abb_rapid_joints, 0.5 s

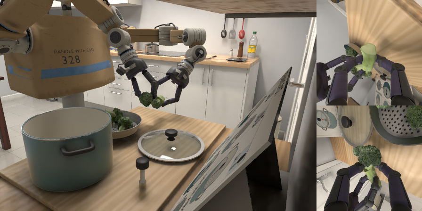R joints 130 -12 -118 101 -58 -1 23, 450 -14 108, 55 4 -84, -84 3 -54, 9, tips 0 -12 146, 0 14 147. L joints 93 14 -90 52 -72 45 -9, 451 47 87, -26 -69 -67, 72 32 -61, 22, tips 0 18 146, 0 -20 145. Torso joints 454. Base. Camera 870 -644 341, -50 80 -32, 85 53 2
T_ROB_R: MoveAbsJ [129.9,-11.9,-118.3,100.5,-58.4,-1.5,22.9], vmax, fine, tool0;
T_ROB_R: g_MoveTo 9.4;
T_ROB_R: Set_thumb [0.0,-11.9,145.9];
T_ROB_R: Set_index [0.0,14.1,146.6];
T_ROB_L: MoveAbsJ [92.8,13.7,-89.9,51.7,-72.3,45.3,-9.2], vmax, fine, tool0;
T_ROB_L: g_MoveTo 21.5;
T_ROB_L: Set_thumb [0.0,18.3,146.1];
T_ROB_L: Set_index [0.0,-19.8,144.8];
Set_torso [454.5];
Set_base [0.0,0.0,0.0];

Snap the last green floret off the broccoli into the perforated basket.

T_ROB_R: MoveAbsJ [130.5,-11.6,-117.7,101.0,-58.8,-0.6,23.1], vmax, fine, tool0;
T_ROB_R: g_MoveTo 0.0;
T_ROB_R: Set_thumb [0.0,6.1,136.7];
T_ROB_R: Set_index [0.0,-14.1,132.3];
T_ROB_L: MoveAbsJ [94.7,13.2,-92.4,53.3,-71.2,44.3,-3.7], vmax, fine, tool0;
T_ROB_L: g_MoveTo 6.8;
T_ROB_L: Set_thumb [0.0,-11.9,130.8];
T_ROB_L: Set_index [0.0,25.2,116.3];
Set_base [0.0,0.2,0.0];
